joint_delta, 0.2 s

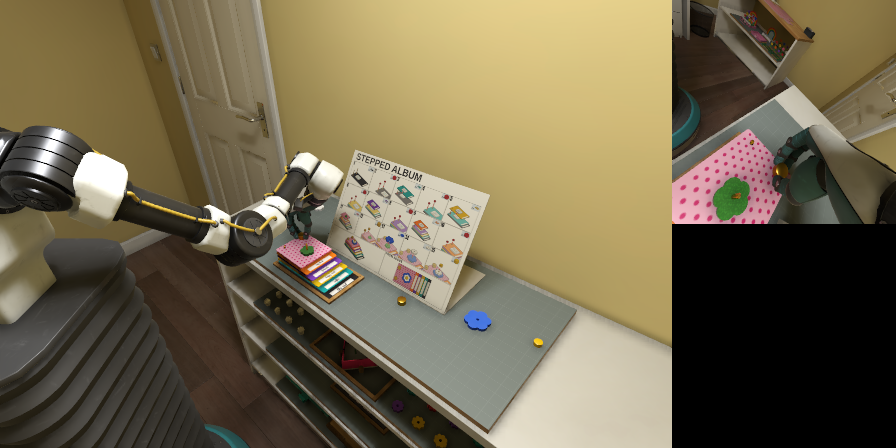R joints 26 35 68 67 -88 -74, 476 -411 884, -1 -1 -100, 46 89 -1, 12, tips 14 33 124, 25 59 125, 6 61 125, -9 40 62, -20 39 56. Torso joints 440. Base. Camera -468 -675 1558, 82 14 -56, 11 -99 -8

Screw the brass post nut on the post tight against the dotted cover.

R386526644463654770488t504524490i497488495m500487493r499500497l501501499 B500500500
